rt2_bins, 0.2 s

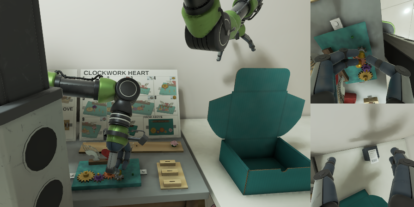R 730 -424 348, 56 -20 -81, 21 -91 37, 126, tips 0 -75 146, 12 74 147, -12 74 147. L 175 -108 42, 0 1 -100, -100 -4 0, 14, tips 0 16 129, 12 -15 131, -12 -15 130. Base. Camera -356 -356 463, 91 24 -33, 27 -96 3

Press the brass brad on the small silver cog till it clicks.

0 128 128 128 128 128 128 0 128 128 128 128 128 128 128 128 128 131 128 128 128 128 128 238 128 124 128 128 132 128 128 132 128 128 128 128
